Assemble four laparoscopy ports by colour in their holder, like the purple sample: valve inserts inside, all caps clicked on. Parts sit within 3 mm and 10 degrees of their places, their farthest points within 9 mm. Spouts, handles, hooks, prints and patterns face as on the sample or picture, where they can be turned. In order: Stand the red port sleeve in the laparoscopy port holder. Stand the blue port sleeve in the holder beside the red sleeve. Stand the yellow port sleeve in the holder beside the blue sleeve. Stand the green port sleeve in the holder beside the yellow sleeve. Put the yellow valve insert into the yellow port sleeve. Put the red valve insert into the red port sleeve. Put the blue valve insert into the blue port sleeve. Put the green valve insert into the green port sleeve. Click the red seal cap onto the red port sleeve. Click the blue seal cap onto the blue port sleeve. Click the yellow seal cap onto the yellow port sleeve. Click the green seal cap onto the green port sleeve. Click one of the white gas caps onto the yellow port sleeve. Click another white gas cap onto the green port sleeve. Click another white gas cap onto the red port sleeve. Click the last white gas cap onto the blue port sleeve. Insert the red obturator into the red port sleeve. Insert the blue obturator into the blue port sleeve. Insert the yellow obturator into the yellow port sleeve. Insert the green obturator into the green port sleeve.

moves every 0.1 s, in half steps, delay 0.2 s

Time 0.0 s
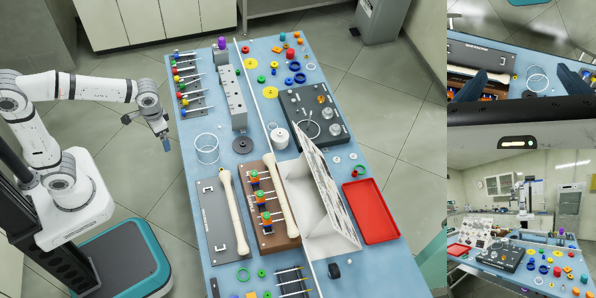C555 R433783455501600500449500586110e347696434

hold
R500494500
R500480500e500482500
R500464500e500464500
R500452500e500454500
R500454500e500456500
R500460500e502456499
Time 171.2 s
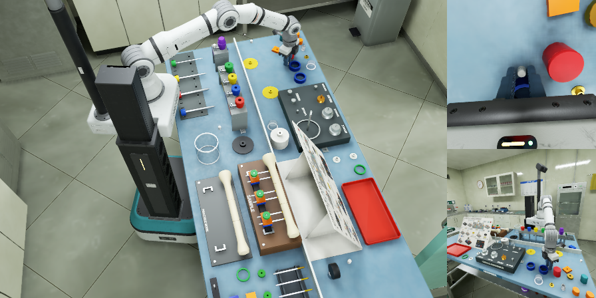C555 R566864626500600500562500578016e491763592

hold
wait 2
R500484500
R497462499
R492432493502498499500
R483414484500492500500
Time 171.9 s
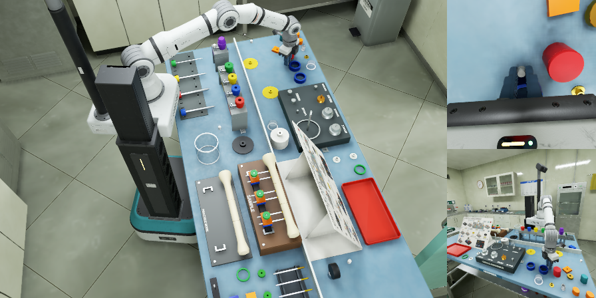C555 R566863626500600500562500578012e490760592

R466408468500484500500
R447416453500476500500
R433426442500470500500
R426434436498468501500
R423442436499468503500
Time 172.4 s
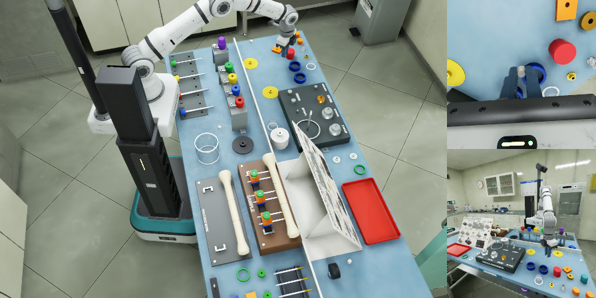C555 R557842619501600501551499586012e482734586

R420446435499468503500
R418450434498468501500
R415454433498468501500
R413460434499470503500
R413464434501472502500
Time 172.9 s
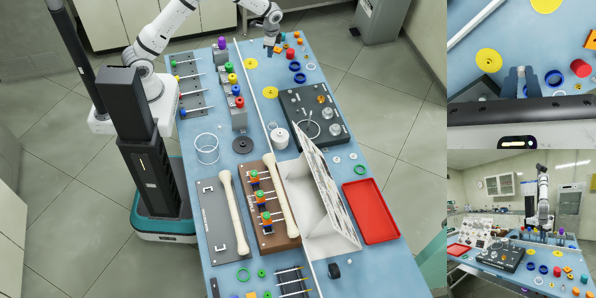C555 R537828602501600500525500597012e466711575

R412468435500472500500
R408474436498472501500
R405480435498474501500
R404486438499476503500
R403494439499478503500
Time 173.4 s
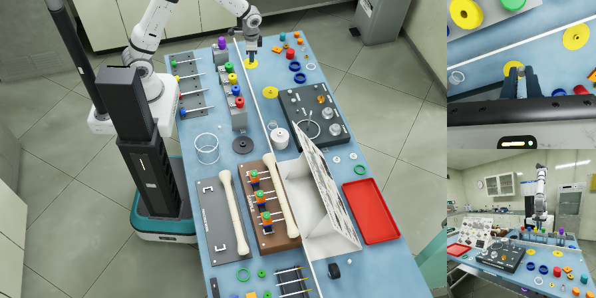C555 R516821587501600500502500600012e452698567

R404502443498480501500
R420516451500484500500
R438528461500488500500
R464534478
R485528492
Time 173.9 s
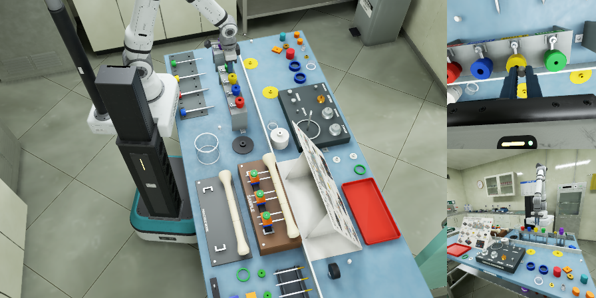C555 R492820572501600500483500599012e435690559

R497516499500498500500
R500506500
R500500500500500500500
hold
hold
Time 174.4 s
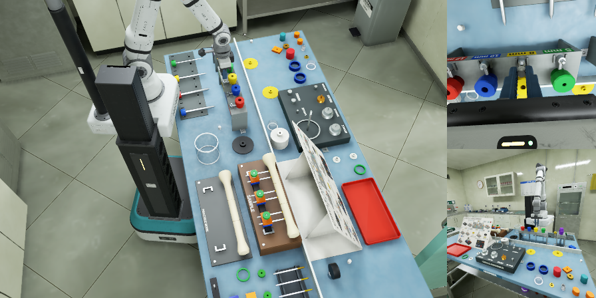C555 R488826569501600500480500598012e437690559

R501508502
R503516501
R503516501
R500512500
R498510501
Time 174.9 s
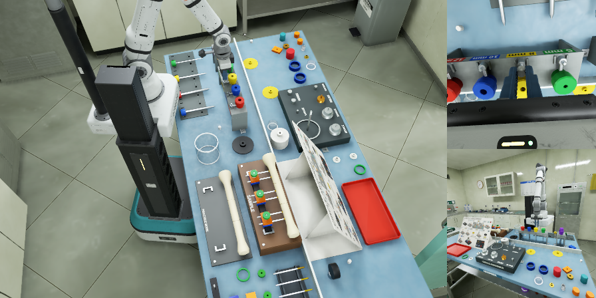C555 R488828569501600500480500598012e439691559

R500508500
R500508500
R500510500
R500512500
R500514500
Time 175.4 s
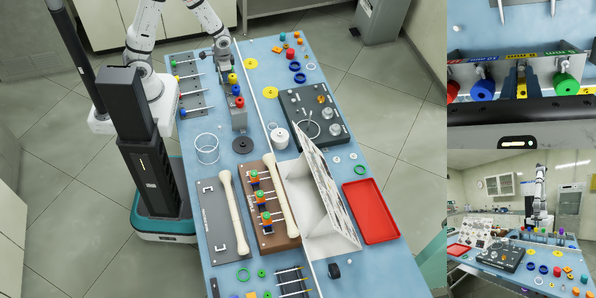C555 R488831569501600500480500598012e442692560

R500514500
R500514500
R500516500
R500514500
R500506500
R500498500
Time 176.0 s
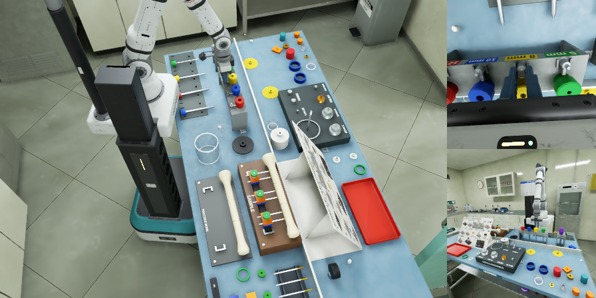C555 R488832570501600500480500598012e443693560

R500492500
R499486498
R499488498
R500494500
hold
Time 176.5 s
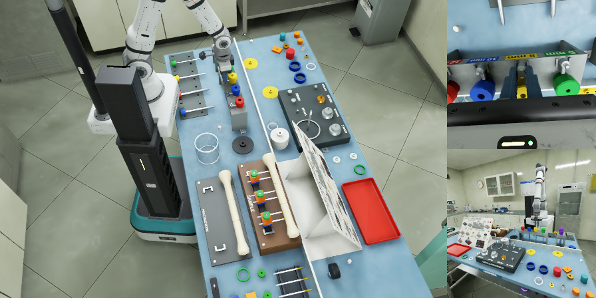C555 R488830569501600500480500598012e441692560

hold
hold
R500504500
R500510500
R500510500
R500506500500500500510
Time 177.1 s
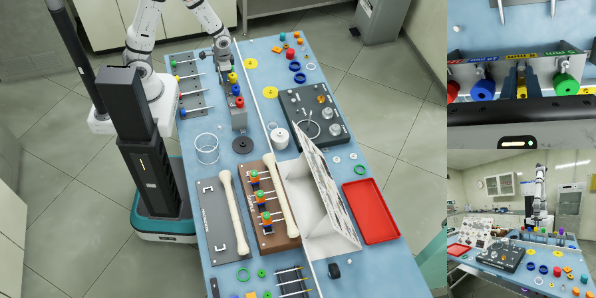C555 R488831569501600500480500598012e441692560

hold
hold
hold
R500502500
hold
R500500500
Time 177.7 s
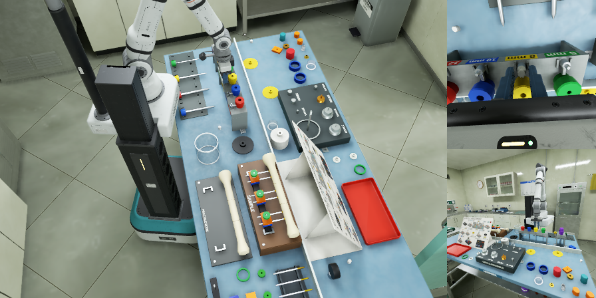C555 R488832569501600500480500598022e443693560

hold
hold
R500484500
R501464502
R504444513
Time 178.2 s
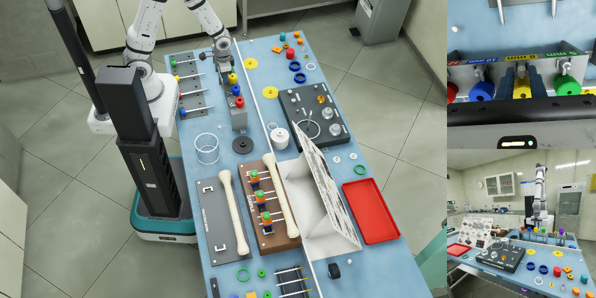C555 R488832569501600500480500598022e443693560

R510436529
R521450556
R529474580500500500497
R535500597
R537512605
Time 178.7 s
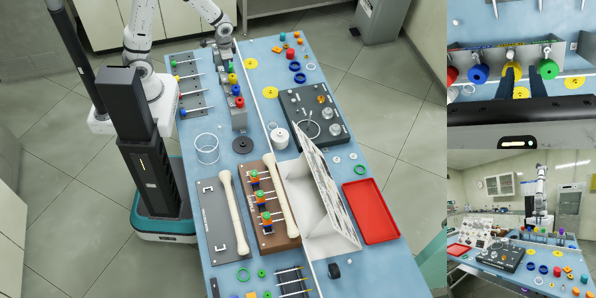C555 R491819580501600500480500598019e434690562

R535520606
R535520606
R537522605
R537524605
R537528605
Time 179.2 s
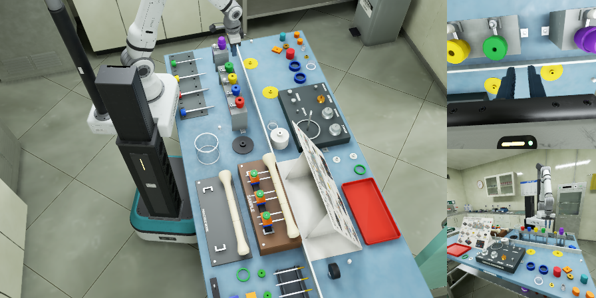C555 R500822604501600500480500598019e443695573

R536528603
R536530603
R535532601
R535538601
R534540599
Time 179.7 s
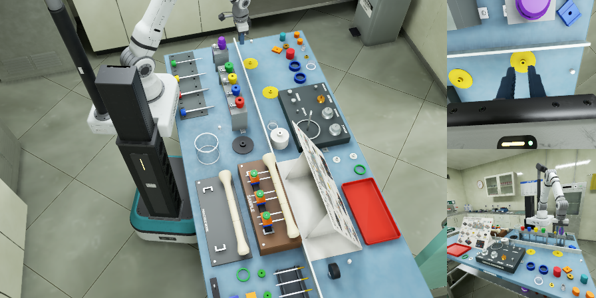C555 R509829631500600500480500598019e453706589

R533544598
R535546597
R533552593
R531558589
R525564572
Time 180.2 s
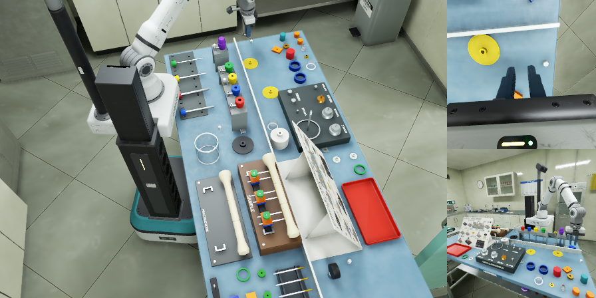C555 R518840656500600500480500598019e462724605

R519564551
R510550524
R503532510
R501514502
hold
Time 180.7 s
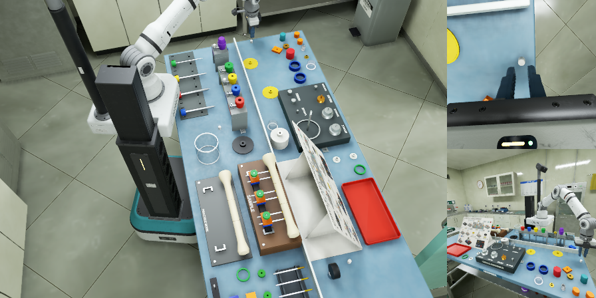C555 R522855670500600500480500598019e467745616

hold
R499500498
R499502498
R499510498
R499520498
R499532498
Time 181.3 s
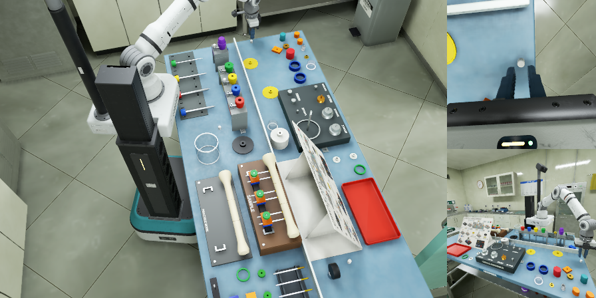C555 R522856670501600500480500598019e468745616

R499538498
R499530498
R500518500
R500508500
hold
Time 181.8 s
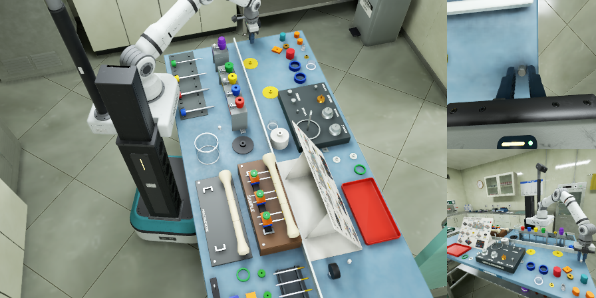C555 R522864670501600500480500598019e469750618

hold
R500500500500500500481
hold
hold
R500500500
hold
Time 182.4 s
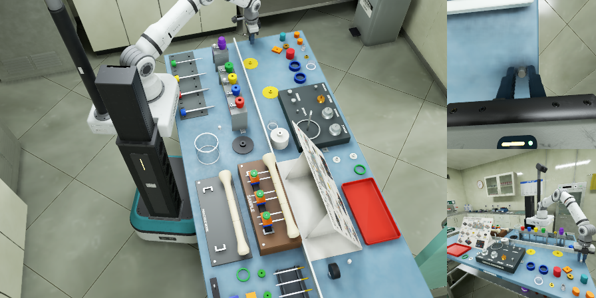C555 R522865670501600500480500598015e469751618

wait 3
R500484500
R499464498
R496436493
R492418484
R485408465
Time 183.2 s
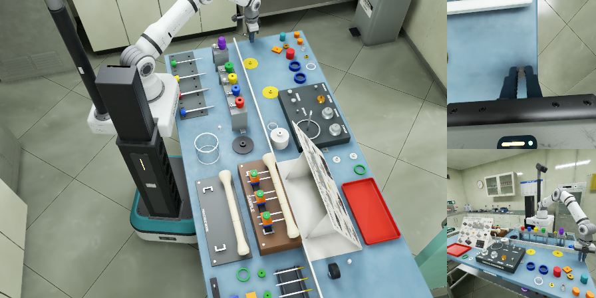C555 R522861670501600500480500598012e468748617

R475414445
R466426428
R463438416
R460448411
R458454407
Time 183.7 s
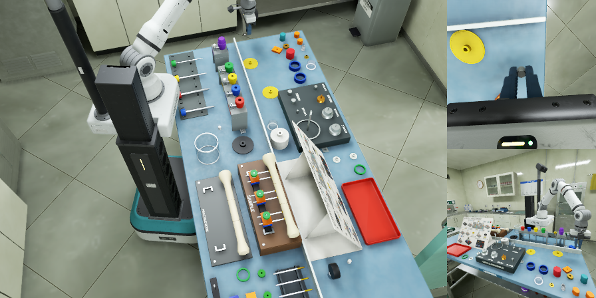C555 R516839657501600501480499598012e461723605

R455462406
R455466404
R456470403
R455472402
R455474402
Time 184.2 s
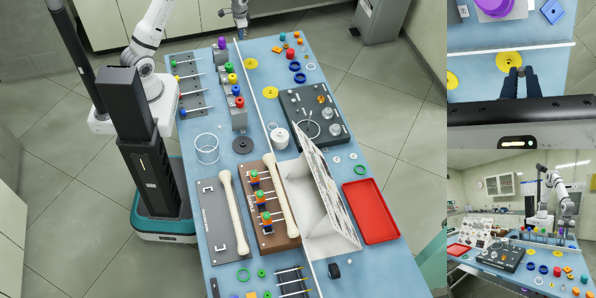C555 R506830636501600501480499598012e453708593

R454476402
R454478402
R455480400
R455484402
R457488405
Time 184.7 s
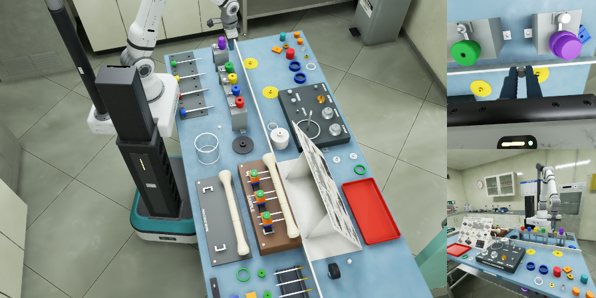C555 R493823608501600501480499598012e440694574

R463502422
R473516442
R486526467
R494524487
R499516498
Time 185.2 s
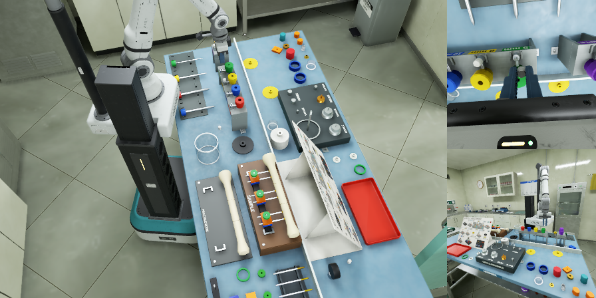C555 R484823588501600501480500598012e434690566

hold
R500500500
hold
R500500500
R500508500
R501514502
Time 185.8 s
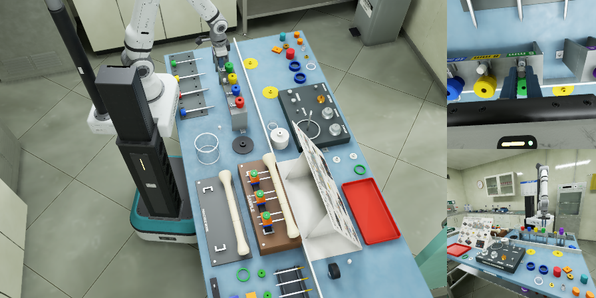C555 R484826587501600500480500598012e436691566

R501516502
R500512500
R499508498
R500508500
R500508500
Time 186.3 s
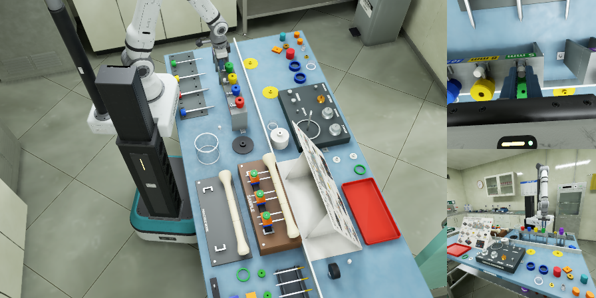C555 R484829587501600500480500598012e439692568

R500510500
R500512500
R500514500
R500514500
R500514500
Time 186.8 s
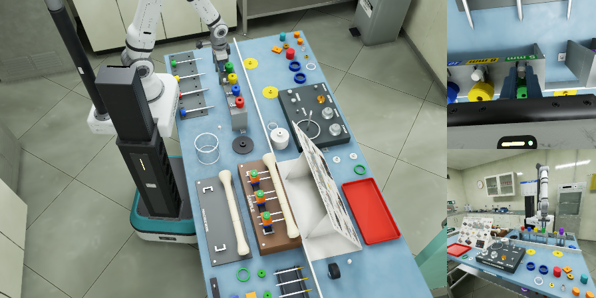C555 R484832587501600500480500598012e441693568

hold
hold
R500506500
R500498500
R500490500
R500484500
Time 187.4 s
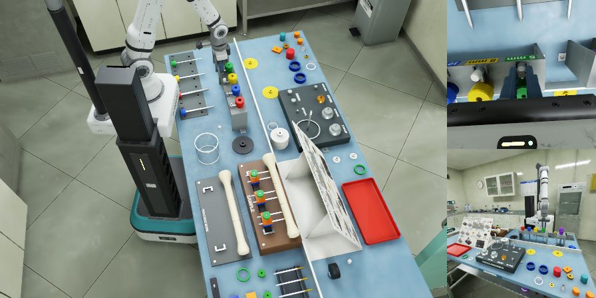C555 R484832587501600500480500598012e441693569

hold
R500494500
hold
hold
R500500500
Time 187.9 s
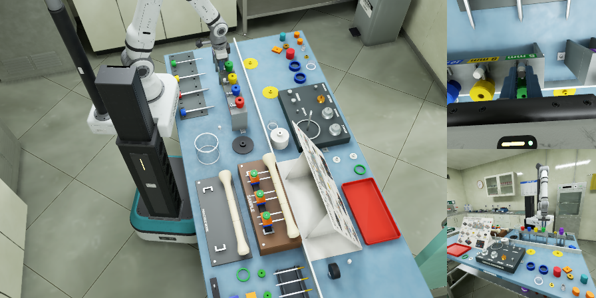C555 R484830587501600500480500598012e439692568

R500504500
R500508500
R500510500
hold
R500504500500500500510
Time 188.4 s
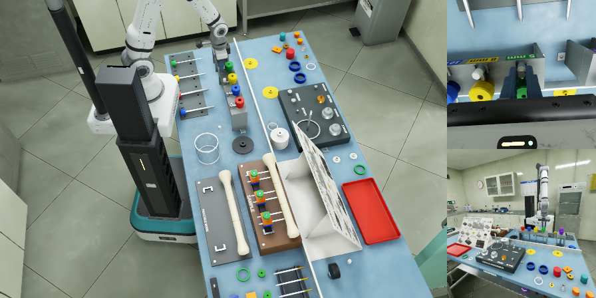C555 R484831587501600500480500598012e440693568

hold
hold
hold
hold
hold
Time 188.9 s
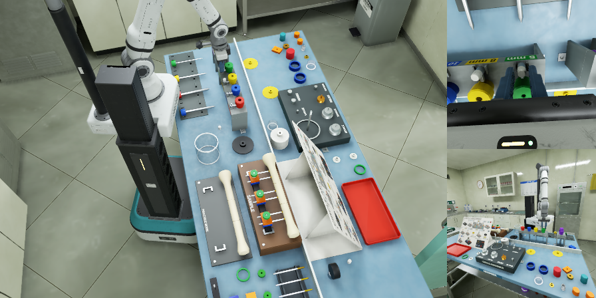C555 R484832587501600500480500598022e441693569

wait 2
R500484500
R497464499500498500500
R485438496502492499500
R470420493504484500500
R457408490506476499500
R446406487506472499500
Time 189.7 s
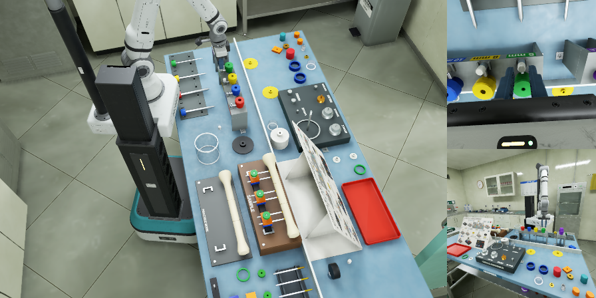C555 R482823587501600501476499597022e429688563

R439406486506468499500
R435410486507466501500
R433414486507464501500
R432420485507462501500
R429428484509462500500
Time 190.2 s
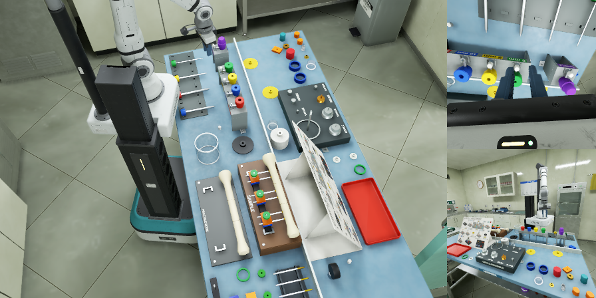C555 R467799584501600508451494587022e397684549

R431436483509462500500
R447456488504472500500
R475480495503486501500
hold
hold
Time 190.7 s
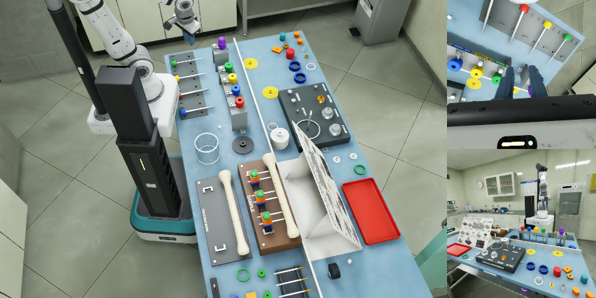C555 R451784580499599513428490569022e374688540

hold
hold
hold
B497500501
B493500501
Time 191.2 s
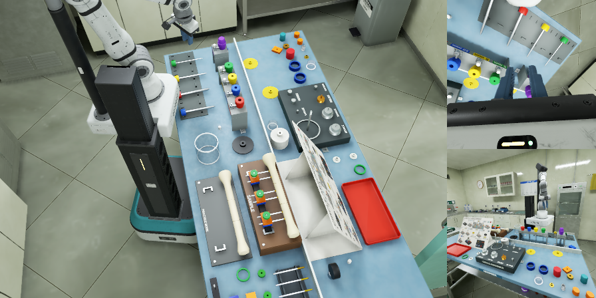C555 R451784580498599514428489568022e374688540

R499500498 B490500502
B487500503
B483500505
B480500507
B477500509
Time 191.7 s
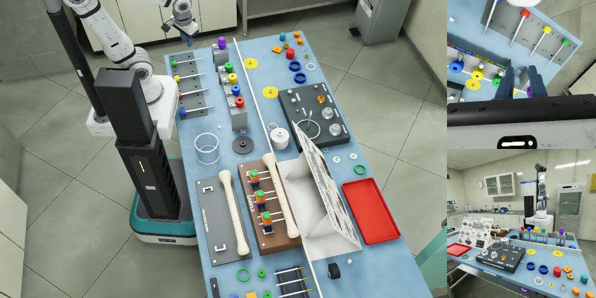C555 R451784576498599514428489569022e373688534

B473500509
B470500510
B467500511
B464500512
B461499513
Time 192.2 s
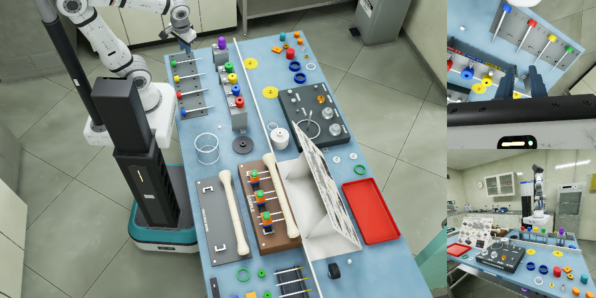C555 R449784563498599514427489567022e372688520

B458499513
B456499513
B454499513
B452499514
B449498514
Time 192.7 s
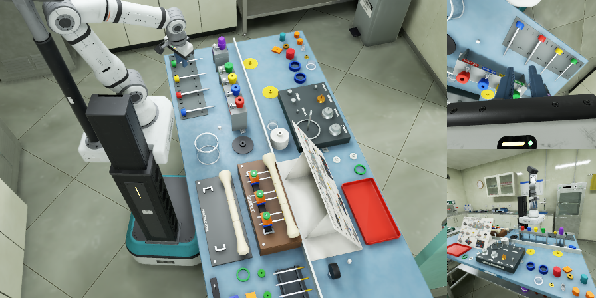C555 R447784545498599514425489566022e371688502

B447498515
B446498514
B445498513
B444498512
B443498512
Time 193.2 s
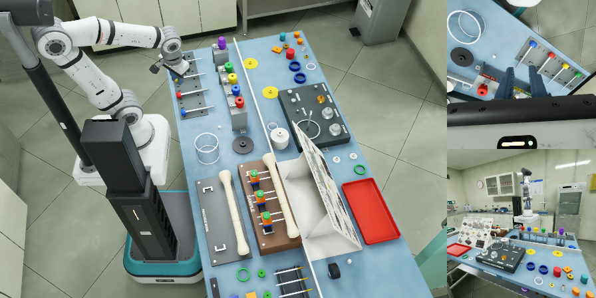C555 R443784519497599514422489562022e370688469

B442498511
B440498511
B440498510
B440498509
B441498509
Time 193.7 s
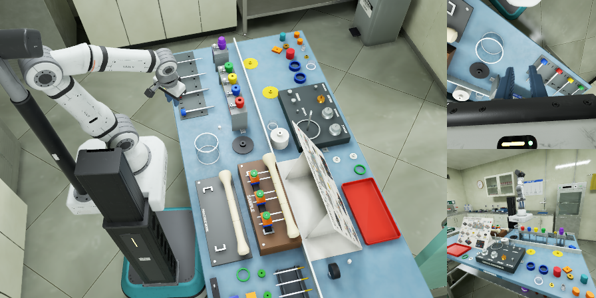C555 R441784494497599514420489559022e370688444

B441498508
B441498508
B442498507
B443498507
B443498507
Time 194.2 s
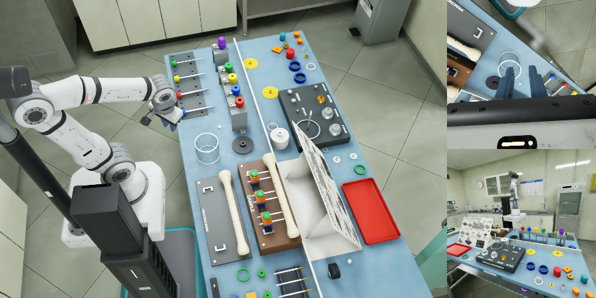C555 R440784465496599513418489555022e371688412

B445498506
B447498506
B449498506
B450498505
B452498504
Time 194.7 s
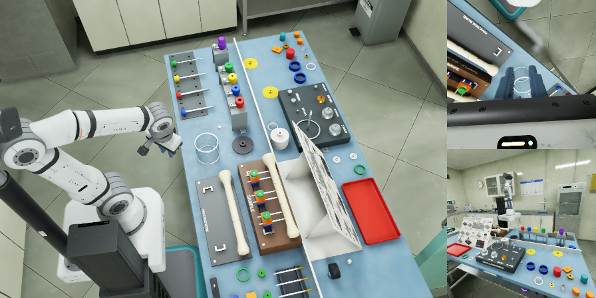C555 R441784435495599513415489552022e374688377

B454498504
B457498504
B459498503
B462498502
B465498501
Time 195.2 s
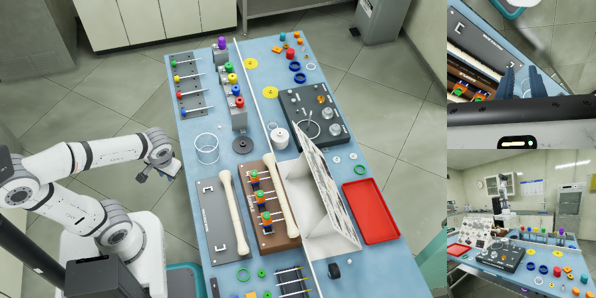C555 R442784415495599513414489549022e376688357

B468498500
B471497500
B474497499
B477497497
B480497496
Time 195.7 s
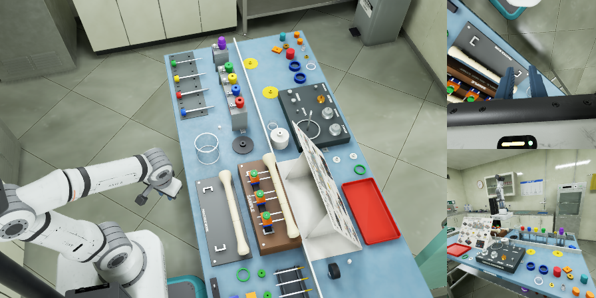C555 R443784397495599513412489547022e379688337

B484497497
B487497498
B491497498
B494497498
hold
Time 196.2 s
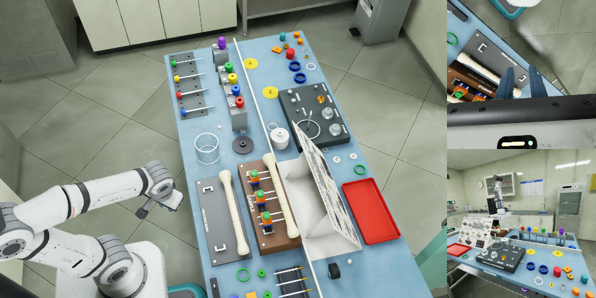C555 R444784388495599513412489547022e380688329

B501497493
B504497484
B506497472
B507497460
R502500499 B509497448
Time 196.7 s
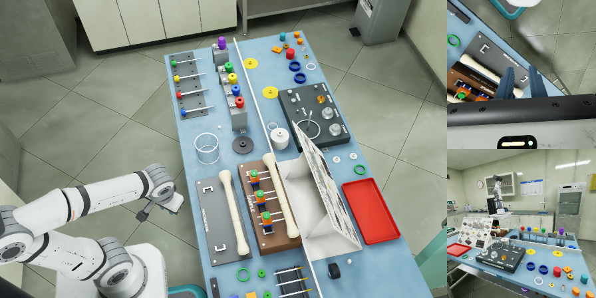C555 R445784388495599513413489548022e381688329

B511497436
B513498425
R500500500 B514498417
B514498406
B515498398
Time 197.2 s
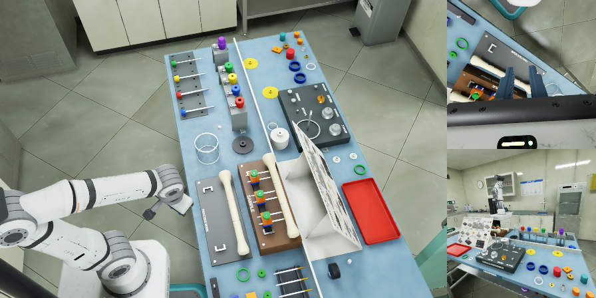C555 R454784387497599514422489561022e381688341

B515499392
B515500388
R499500498500502500500 B517498384
B517499383
B514502385
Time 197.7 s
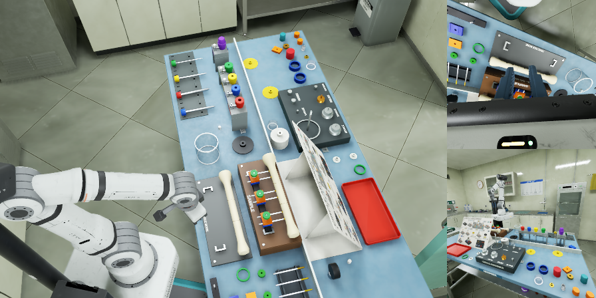C555 R465784381501599514439489578022e383688353

B514501387
B517496396
B515500408
R498500501 B511504417
B511501424
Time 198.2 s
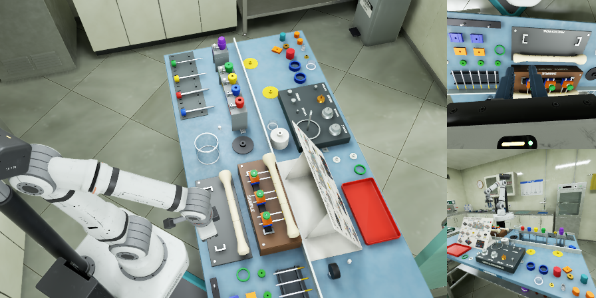C555 R481784368504599513469489594022e393688370

B510499432
B506502444
B504502454
R491498500499498498500 B503500468
hold
